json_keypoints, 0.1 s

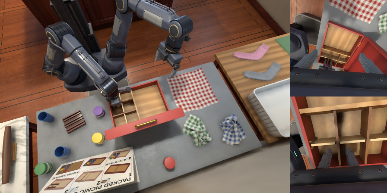R 391 119 873, 0 0 -100, 100 0 0, 36. L 380 406 1112, 6 -20 -98, 96 26 0, 110. Base. Camera 745 204 1730, -37 10 -93, 30 95 -2
{"right": {"points": [390.6, 119.2, 993.5, 362.5, 119.5, 873.5, 418.7, 119.2, 873.5]}, "left": {"points": [372.8, 429.9, 1228.9, 442.6, 422.7, 1111.8, 317.2, 388.6, 1111.3]}, "base": [0.0, 0.0, 0.000]}

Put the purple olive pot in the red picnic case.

{"right": {"points": [390.8, 116.8, 1026.8, 342.6, 116.1, 906.9, 438.7, 117.4, 906.7]}, "left": {"points": [372.8, 429.7, 1228.9, 442.6, 422.6, 1111.9, 317.2, 388.5, 1111.3]}, "base": [0.1, -0.1, 0.000]}
